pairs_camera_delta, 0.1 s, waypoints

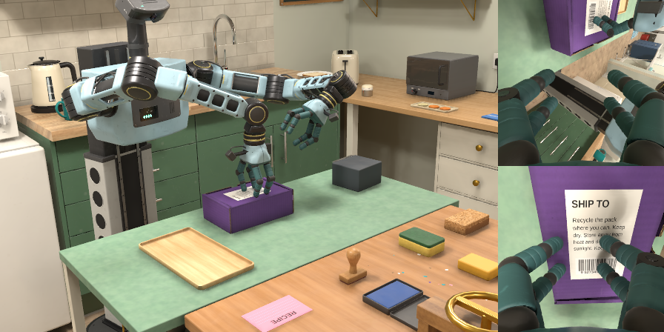R 18 63 1609, 2 94 33, -58 -26 78, 39, tips 17 -27 131, 19 28 132, -19 28 131, -19 -27 131. L 136 -91 1742, -69 72 -8, -55 -59 -58, 57, tips 19 37 131, 19 -37 132, -19 -37 131, -19 37 131. Base. Camera 653, -4 -95 -31

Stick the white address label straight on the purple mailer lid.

R: position x=-17 y=+9 z=-11 rotation rx=+0.5 ry=+0.0 rz=+0.3 grip=+3 thumb thumb_x=+1 thumb_y=-3 thumb_z=+1 index index_x=+0 index_y=+0 index_z=+0 middle middle_x=+0 middle_y=+0 middle_z=+0 ring ring_x=+0 ring_y=-1 ring_z=+0 | L: position x=+0 y=-3 z=+3 rotation rx=+0.3 ry=+0.1 rz=+0.2 grip=+1 thumb thumb_x=+0 thumb_y=+0 thumb_z=+0 index index_x=+0 index_y=+0 index_z=+0 middle middle_x=+0 middle_y=+0 middle_z=+0 ring ring_x=+0 ring_y=+0 ring_z=+0 | base forward=+1 left=-1 turn_left=+0.0
